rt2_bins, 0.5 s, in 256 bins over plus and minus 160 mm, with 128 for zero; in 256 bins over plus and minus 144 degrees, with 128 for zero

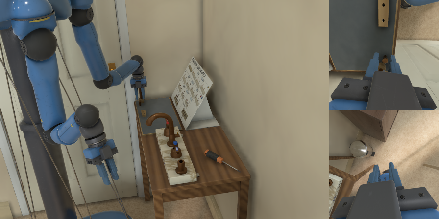R 330 -425 271, 29 -24 -93, -64 -77 0, 24. L 233 583 77, 2 -4 -100, -99 -12 -1, 27. Base. Camera 654 -1325 1009, -13 88 -47, 99 12 -6

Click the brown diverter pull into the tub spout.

0 128 128 128 128 128 128 191 123 139 126 129 129 128 182 128 128 128
